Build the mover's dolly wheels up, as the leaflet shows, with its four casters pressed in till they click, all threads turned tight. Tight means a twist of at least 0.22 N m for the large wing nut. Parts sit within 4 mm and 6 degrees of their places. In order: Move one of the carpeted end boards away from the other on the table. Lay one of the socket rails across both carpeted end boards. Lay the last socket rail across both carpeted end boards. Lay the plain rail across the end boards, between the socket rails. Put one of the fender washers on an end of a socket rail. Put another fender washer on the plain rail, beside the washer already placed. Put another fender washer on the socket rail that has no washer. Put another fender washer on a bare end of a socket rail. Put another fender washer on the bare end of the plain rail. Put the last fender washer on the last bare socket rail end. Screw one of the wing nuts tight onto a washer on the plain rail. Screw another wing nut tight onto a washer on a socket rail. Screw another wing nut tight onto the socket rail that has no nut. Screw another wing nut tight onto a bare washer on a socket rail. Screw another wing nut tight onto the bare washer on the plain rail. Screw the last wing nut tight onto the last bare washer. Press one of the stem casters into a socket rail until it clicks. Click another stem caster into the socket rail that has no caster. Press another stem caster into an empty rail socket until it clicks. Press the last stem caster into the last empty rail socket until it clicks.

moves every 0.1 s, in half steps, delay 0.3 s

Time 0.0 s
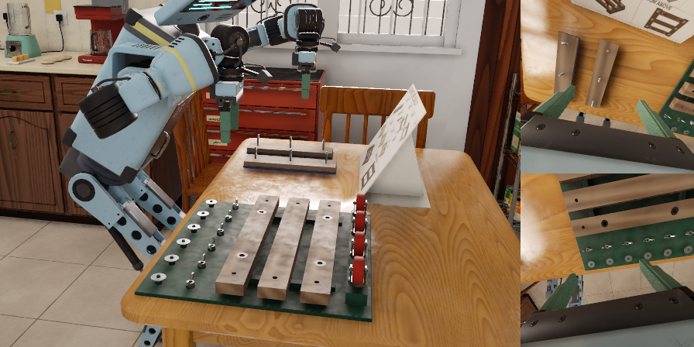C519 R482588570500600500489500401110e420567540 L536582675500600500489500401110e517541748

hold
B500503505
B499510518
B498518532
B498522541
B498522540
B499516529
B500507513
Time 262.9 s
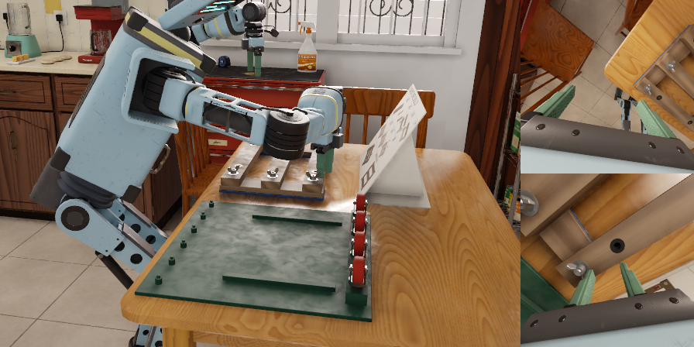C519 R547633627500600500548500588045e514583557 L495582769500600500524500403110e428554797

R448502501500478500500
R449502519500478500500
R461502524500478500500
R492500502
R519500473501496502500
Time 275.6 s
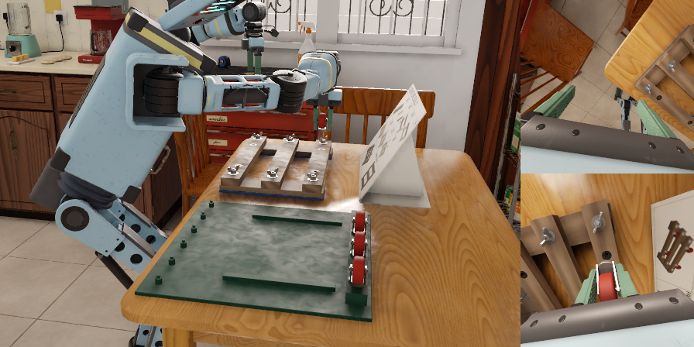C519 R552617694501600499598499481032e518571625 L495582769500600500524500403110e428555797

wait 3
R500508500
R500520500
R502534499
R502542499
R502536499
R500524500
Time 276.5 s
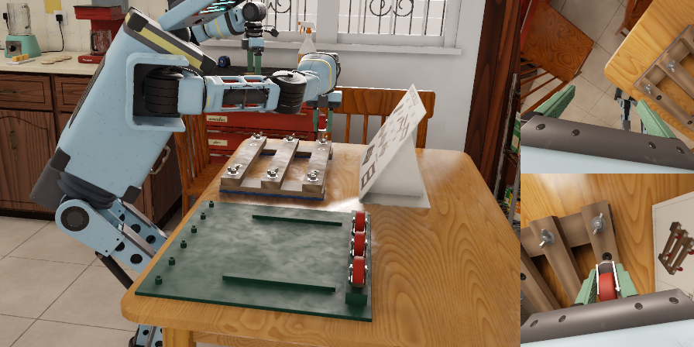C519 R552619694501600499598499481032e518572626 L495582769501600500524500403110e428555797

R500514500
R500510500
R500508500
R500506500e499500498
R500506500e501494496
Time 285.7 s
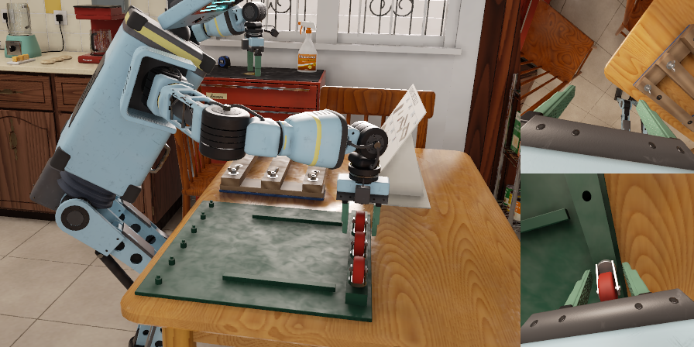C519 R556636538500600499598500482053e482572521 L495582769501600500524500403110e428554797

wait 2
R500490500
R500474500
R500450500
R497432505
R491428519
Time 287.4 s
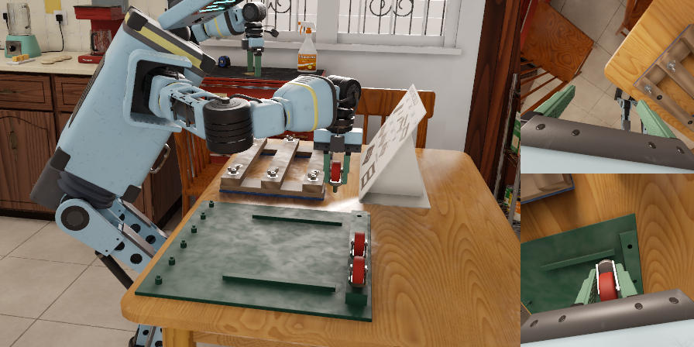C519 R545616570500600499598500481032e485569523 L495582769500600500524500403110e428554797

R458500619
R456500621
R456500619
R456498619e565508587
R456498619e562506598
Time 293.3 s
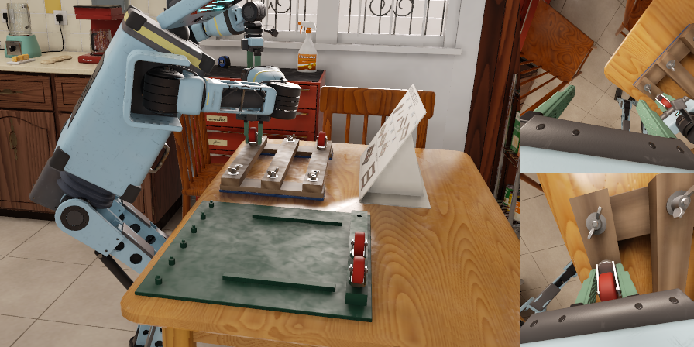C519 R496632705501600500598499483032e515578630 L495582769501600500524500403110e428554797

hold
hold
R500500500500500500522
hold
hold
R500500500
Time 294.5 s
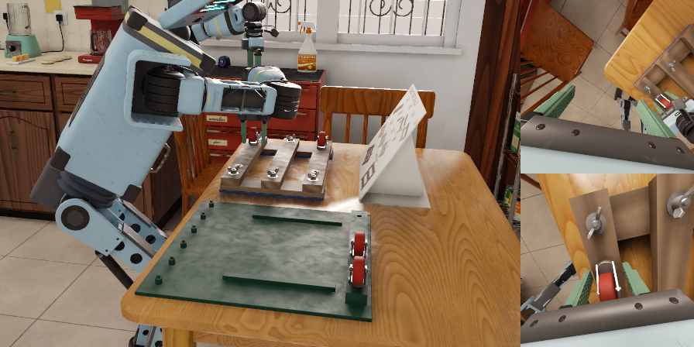C519 R496632705500600500598500482054e515578630 L495582769501600500524500403110e428554797

R501420496
R502426487
R510442464e516466468
R519460438e525470443
R528480411e533466407
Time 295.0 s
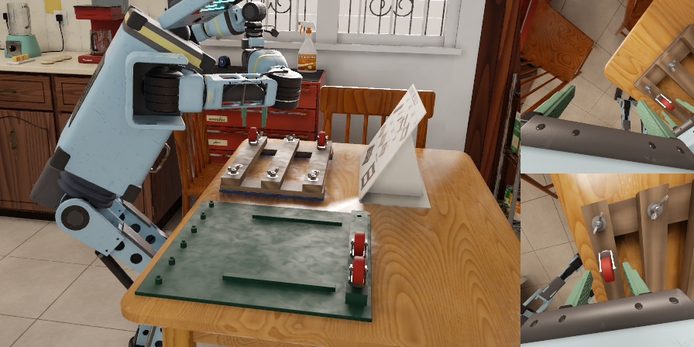C519 R496615704501600500598499482054e516571631 L495582769501600500524500403110e428554797

R534494388e532480389
R537502377e526496376
R536504375
R538506372
R538506372
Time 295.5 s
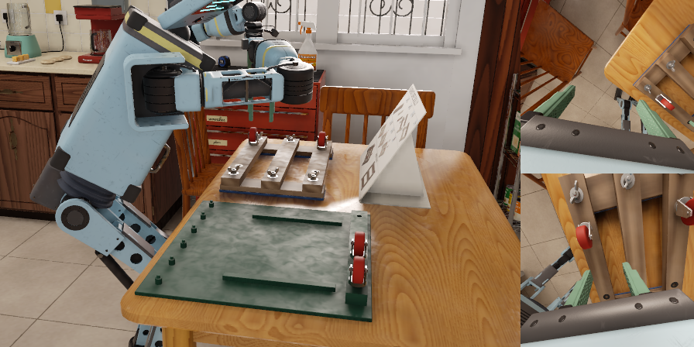C519 R502608682501600500598499482054e522563612 L495582769501600500524500403110e428554797

R538506372e482508366
R538506372e469506367
R538506372e457506369
R538508372e446506372
R536506375e437502383
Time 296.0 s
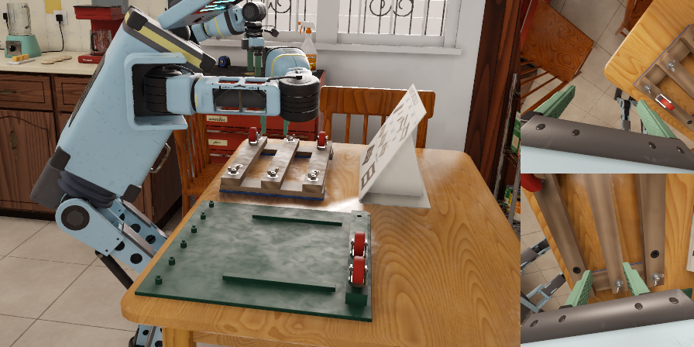C519 R512609648500600500598500482054e523565576 L495582769501600500524500403110e428554797

R536504373
R536504373
R538506372
R538504374
R536504375
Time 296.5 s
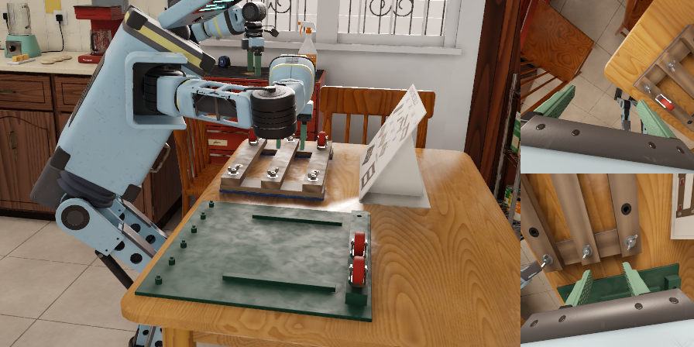C519 R522610614500600500598500482054e507567543 L495582769501600500524500403110e428553797

R536504375
R536504375
R536504375
R536504375
R536504375
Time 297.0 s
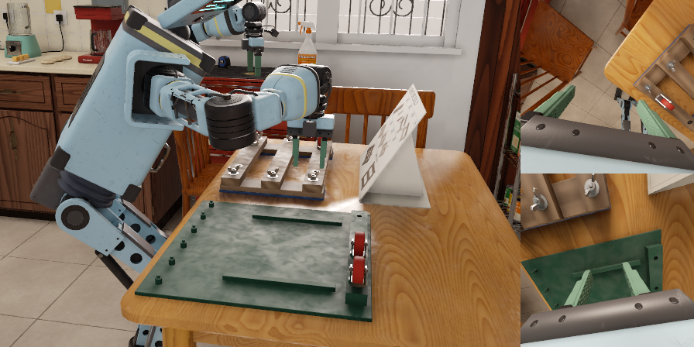C519 R532612580499600500598501482054e485567523 L495582769501600500524500403110e428554797

R538504374500498500500
R537506377
R537506377
R537506377
R536506381
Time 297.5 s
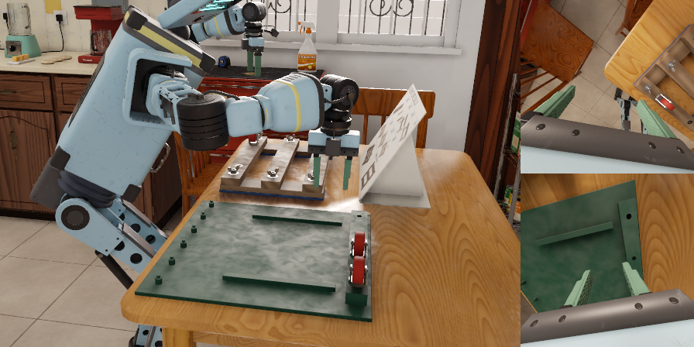C519 R542613546499600500599501483054e472566516 L495582769501600500524500403110e428553797

R531514399
R524522420
R518526453
R511524480
R505516496
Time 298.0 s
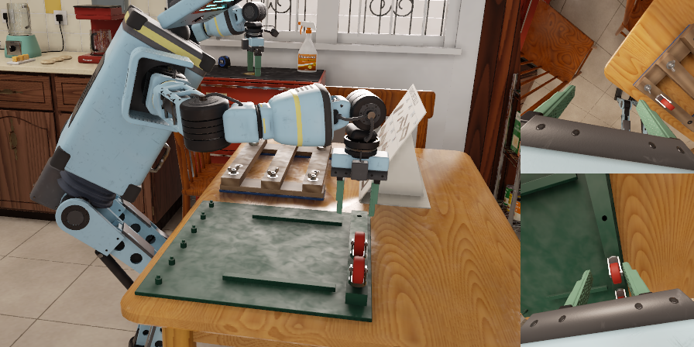C519 R550615516499600500599501483054e474567517 L495582769501600500524500403110e428553797

hold
hold
hold
hold
R500512500
R500526500500502500500
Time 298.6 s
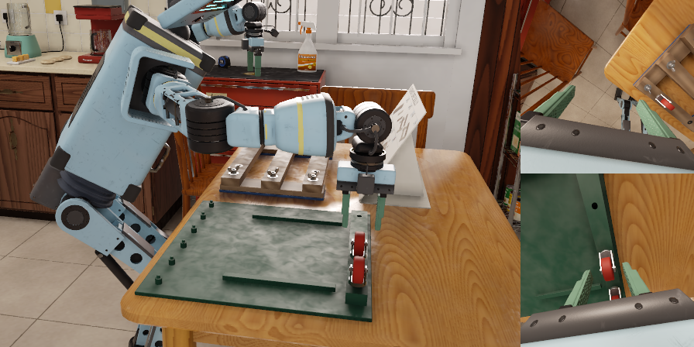C519 R552619511499600499599501483054e476568518 L495582769501600500524500403110e428553797

R500542500500504500500
R501554502500504500500
R501552502
R500540500
R498532501
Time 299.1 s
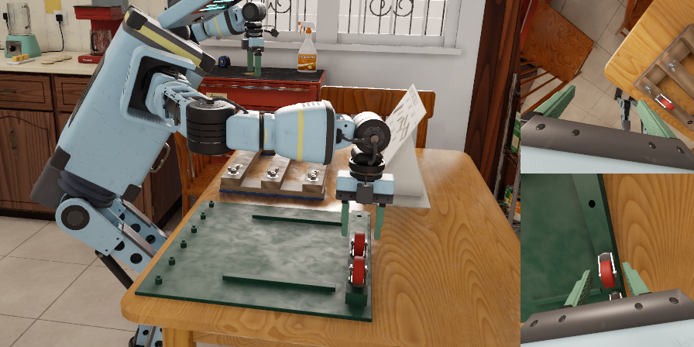C519 R552626511499600499598501481054e476569518 L495582769501600500524500403110e428553797

R498524501
R500514500
hold
hold
R500500500500500500465
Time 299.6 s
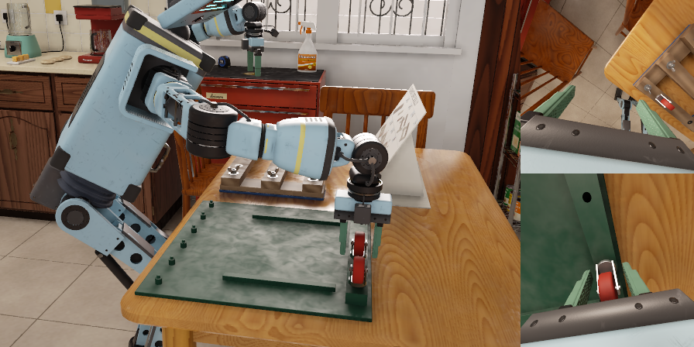C519 R552635511499600499598501481054e476571518 L495582769501600500524500403110e428553797

hold
hold
hold
hold
hold
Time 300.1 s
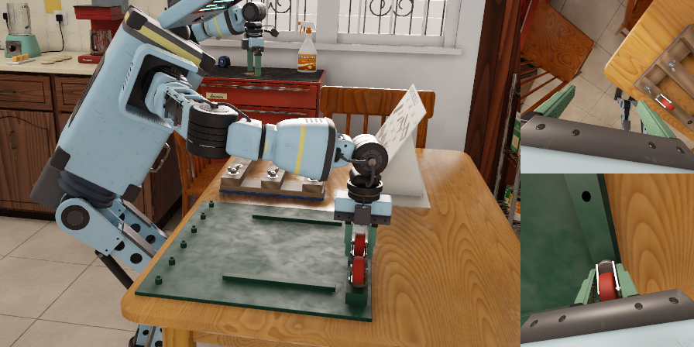C519 R552636511499600499598501481032e476571518 L495582769501600500524500403110e428553797

R500488500
R500472500
R501448502
R497432505
R489428520
R480436539
R467456566
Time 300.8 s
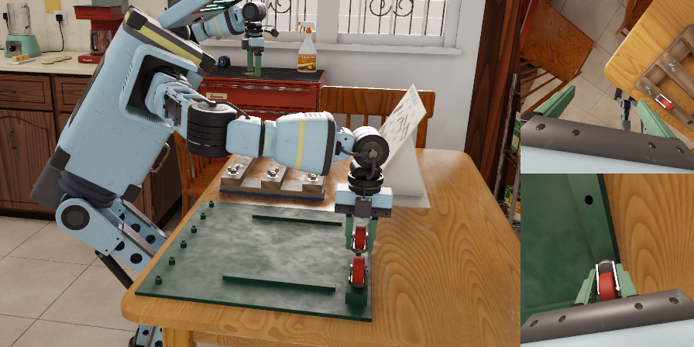C519 R552630511499600499598501481032e476570518 L495582769500600500524500403110e428553797

R457474588
R449490604
R445498612
R445500618
R445500618
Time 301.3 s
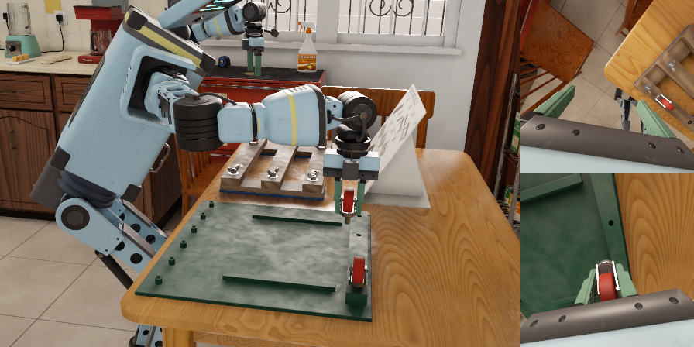C519 R545616525500600499598500481032e469566515 L495582769500600500524500403110e428553797

R447502620
R447502620
R450502621500498500500
R452502620e554516520
R452502622e566516526
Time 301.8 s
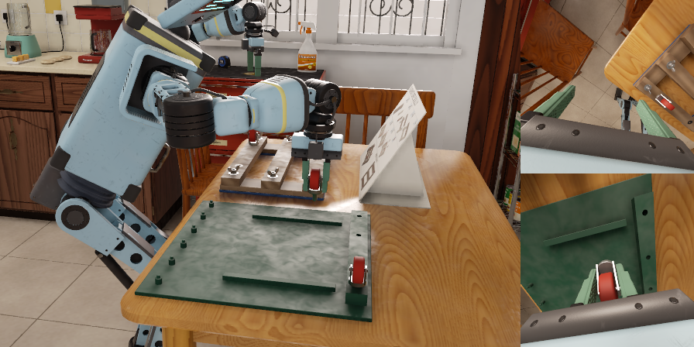C519 R531616555500600499598500481032e466565514 L495582769500600500524500403110e428553797

R454500622e578518538
R455500624e593522554
R455500624
R454500622
R454500620
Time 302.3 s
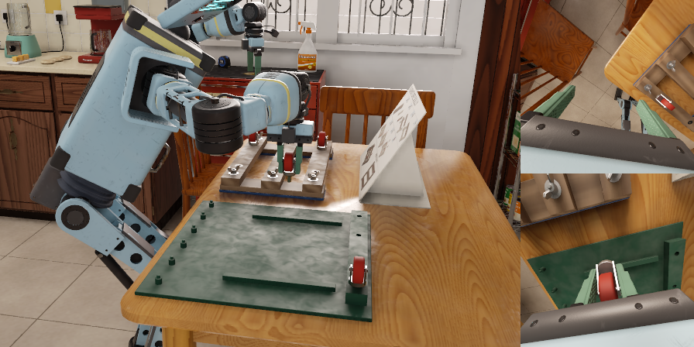C519 R518616588500600499598499482032e481569521 L495582769500600500524500403110e428554797

R451500618
R445500618
R437500612502498501500e572488625
R432500603e557474625
R435498586e542484615
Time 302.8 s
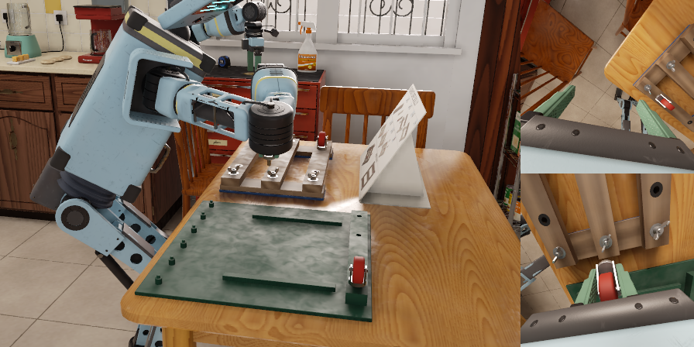C519 R505616620500600499598500482032e508575545 L495582769501600500524500403110e428554797

R441500567
R459500543
R474500524
R488498510
hold
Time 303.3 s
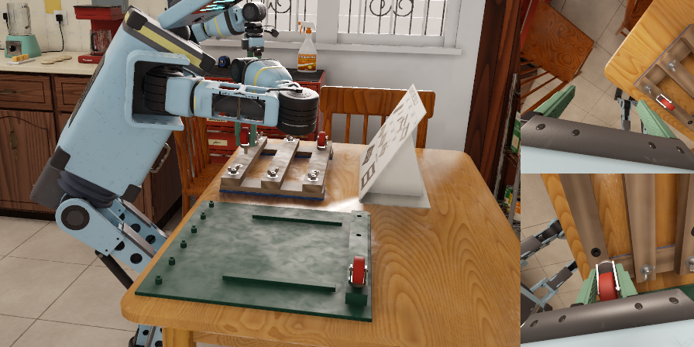C519 R488616645500600499598500483032e522573577 L495582769500600500524500403110e428554797

R500500500
hold
hold
hold
hold
R500508500
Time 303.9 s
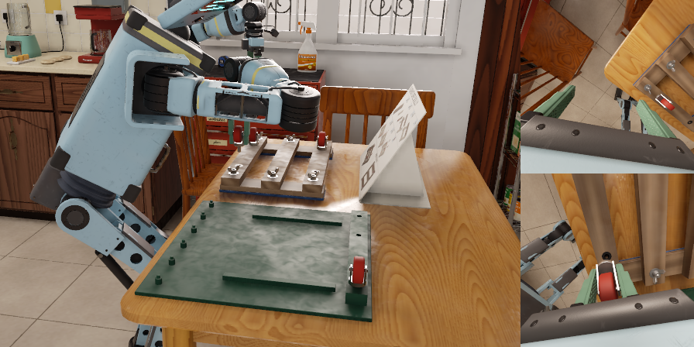C519 R485616648499600500598501483032e523573583 L495582769501600500524500403110e428554797

R500520500
R500534500
R500542500
R499536498
R500524500
R500516500
R500510500
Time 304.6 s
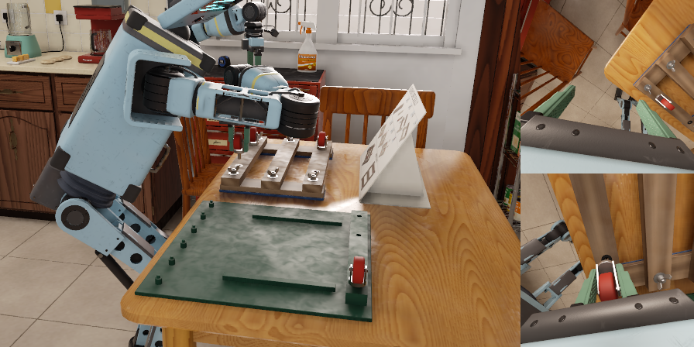C519 R485623648499600500598501483032e523578582 L495582769501600500524500403110e428554797

R500508500
R500506500
R500504500
hold
hold
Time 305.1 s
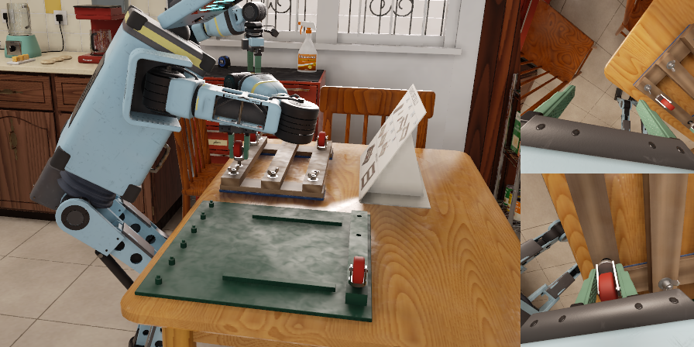C519 R485627648499600500599501483032e522581581 L495582769501600500524500403110e428554797

hold
R500502500
R500506500
R500508500
R500510500
R500510500
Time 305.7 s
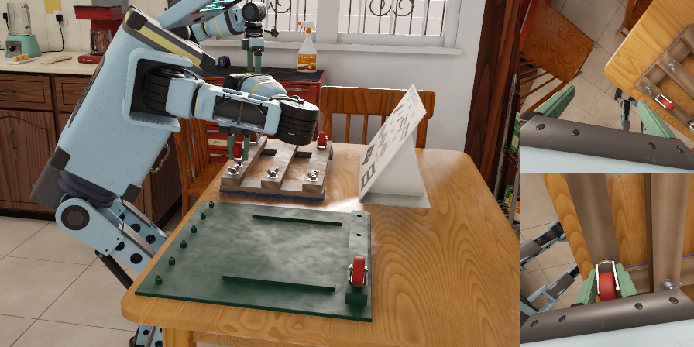C519 R485628648499600500598501483032e522581581 L495582769501600500524500403110e428554797

R500510500
R500510500
R500510500
R500510500
R500514500
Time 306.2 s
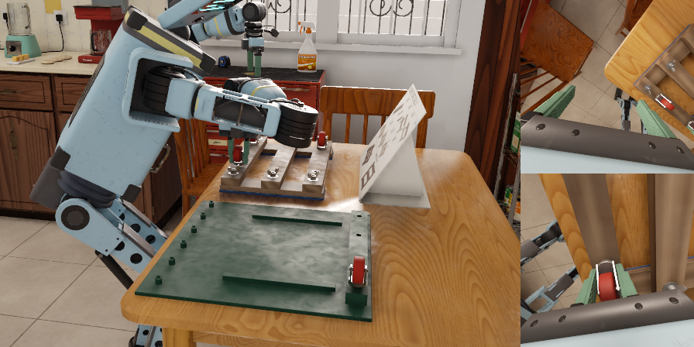C519 R484631648499600500598501483032e522583581 L495582769501600500524500403110e428554797

R500520500
R500524500
R502500499500500500500
hold
hold
hold
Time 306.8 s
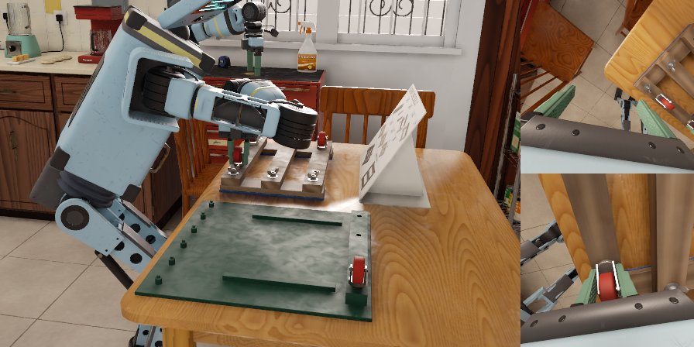C519 R484632648500600500599500483032e521584581 L495582769501600500524500403110e428554797

hold
hold
R500500500500500500522
hold
hold
hold
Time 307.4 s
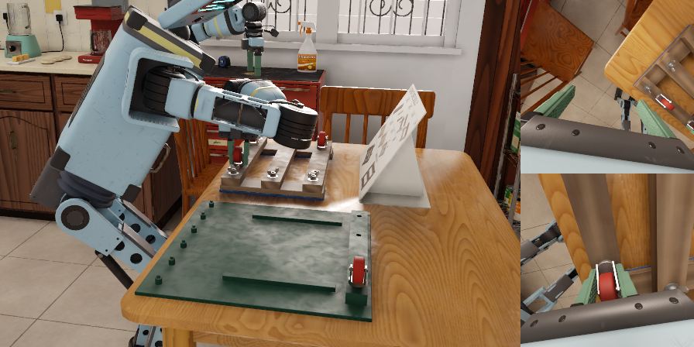C519 R484632648500600500599500483032e521584581 L495582769501600500524500403110e428554797

hold
hold
R500488500
R500474500
R500450500
R500434500
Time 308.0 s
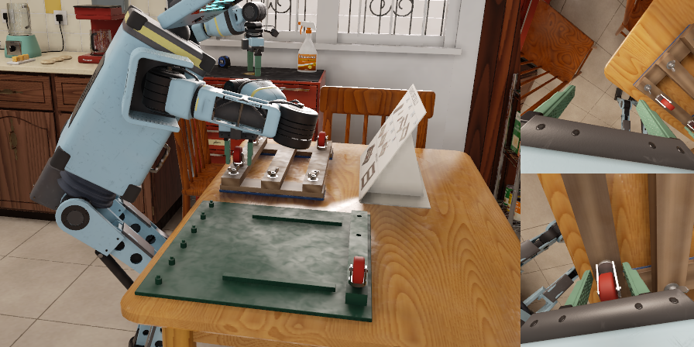C519 R484632648500600500599500483054e522584581 L495582769501600500524500403110e428554797

R502434501
R508442500e506444498
R524450495e502434479
R539456482e495450460
R552466456e485478427
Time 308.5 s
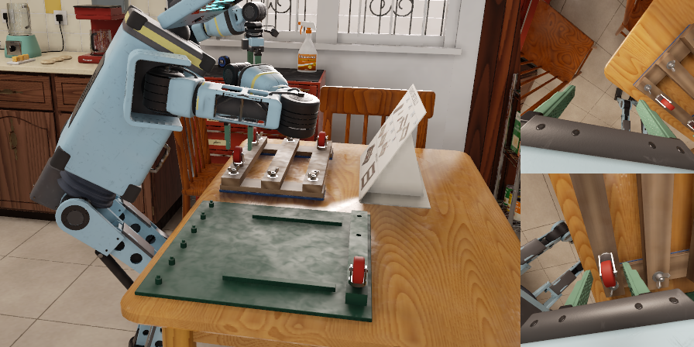C519 R485619648500600500598500483054e523576582 L495582769501600500524500403110e428554797

R558478427e472496396
R559492402498500501500e455502376
R555502388e438506366
R551506381e421506367
R548506380
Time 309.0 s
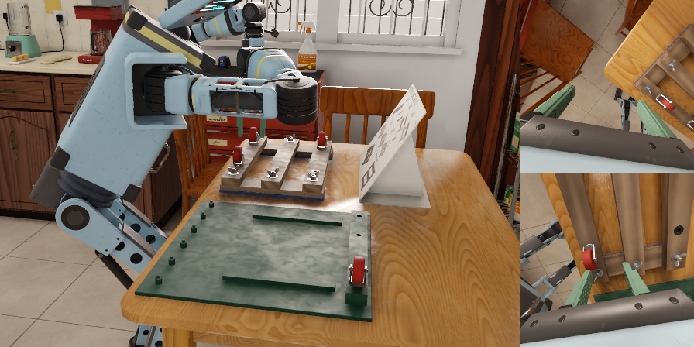C519 R496608639500600500598500483054e520566567 L495582769500600500524500403110e428554797

R544504379
R541504377
R541504377
R539506378
R539506378
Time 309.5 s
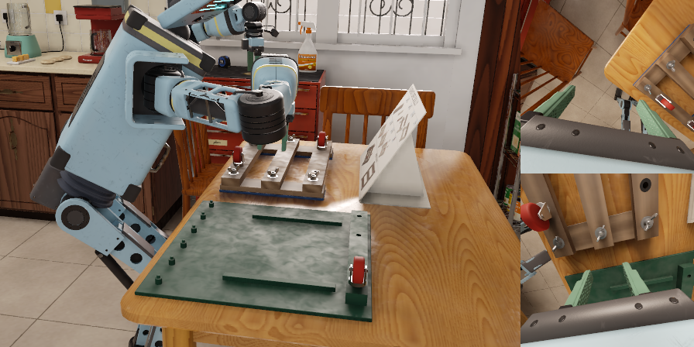C519 R509609608499600500598501483054e498567533 L495582769501600500524500403110e428553797

R539504376
R537504377
R537506377
R537506379
R537504379
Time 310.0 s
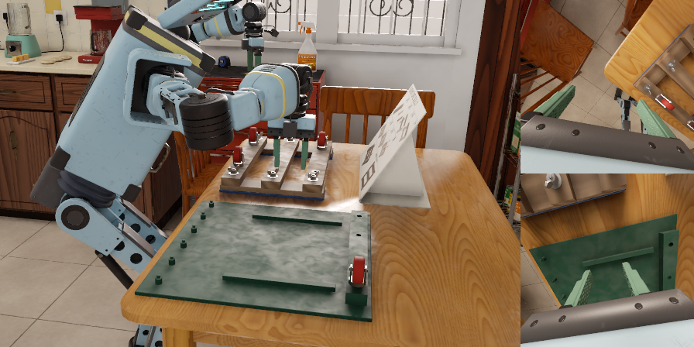C519 R520610575499600500598501483054e472565516 L495582769501600500524500403110e428553797

R537504379
R537504377e488502495
R537506377500498500500e499508498
R539506378
R539506378
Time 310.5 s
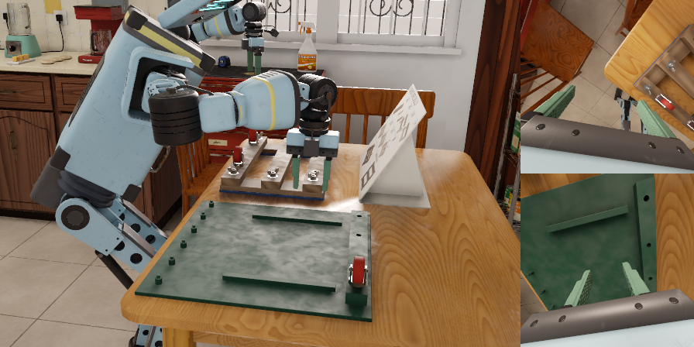C519 R529612542499600500598501483054e459563512 L495582769501600500524500403110e428553797

R538506381
R538506387
R537508391
R535514404
R529522423
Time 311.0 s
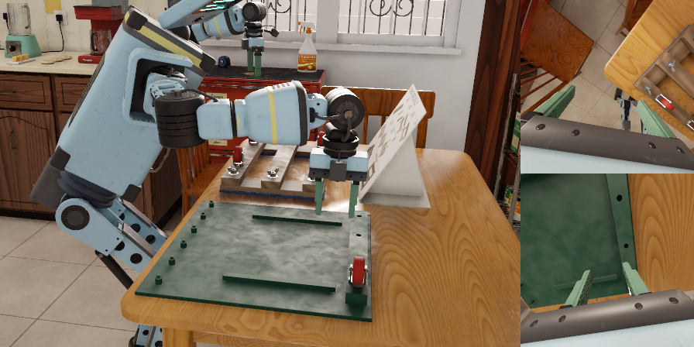C519 R539613508498600500599502483054e463564513 L495582769501600500524500403110e428554797

R521526450
R512524478
R507516494
hold
hold
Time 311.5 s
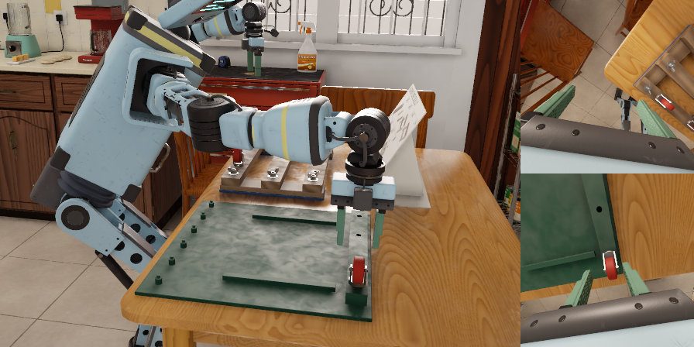C519 R546617484498600500599502483054e478567519 L495582769501600500524500403110e428554797

hold
hold
R502512501
R501526502
R501544502499502498500
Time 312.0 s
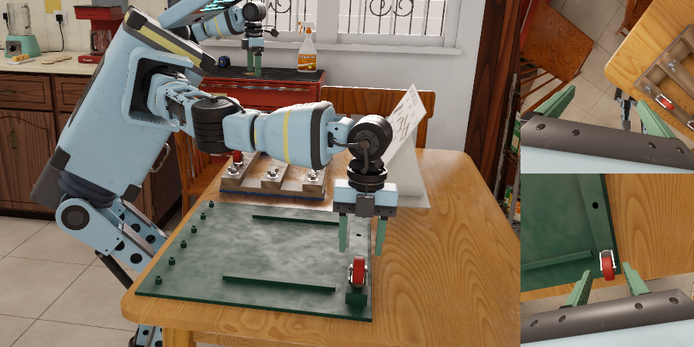C519 R547619484499600499599501484054e479568519 L495582769501600500524500403110e428554797

R501554502
R500550500
R500540500
R500532500
R500524500
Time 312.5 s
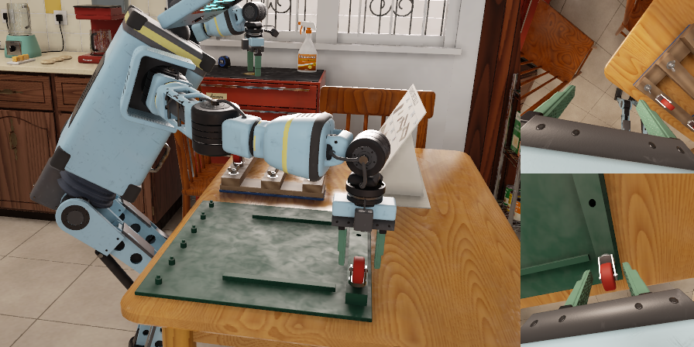C519 R547628484499600499599500483054e478570519 L495582769501600500524500403110e428554797

R500514500
hold
hold
R500500500500500500465
hold
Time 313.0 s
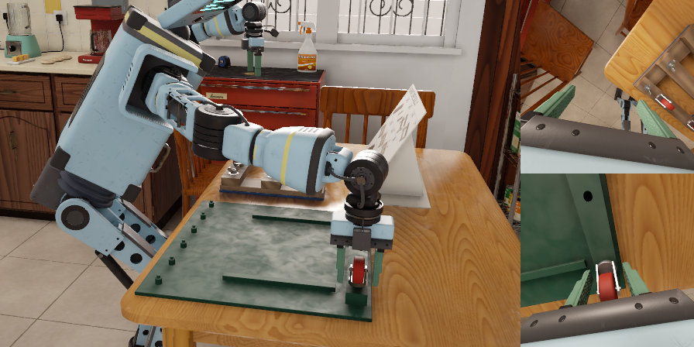C519 R547636484500600499599500483054e479572519 L495582769501600500524500403110e428554797

hold
hold
hold
hold
hold
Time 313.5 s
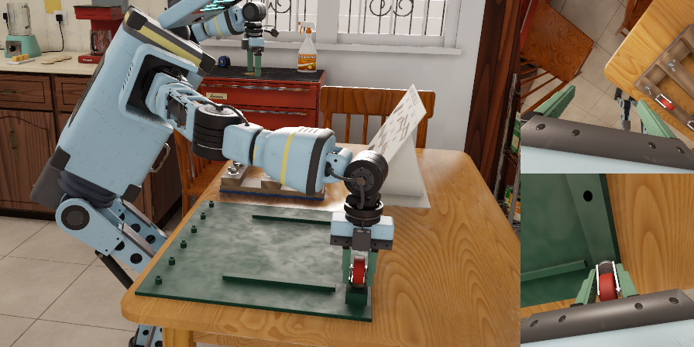C519 R547636484500600499599500483032e479572519 L495582769501600500524500403110e428554797

hold
R501488502
R501472502
R501448502
R500430506
R498426521
R498436542
R499458573
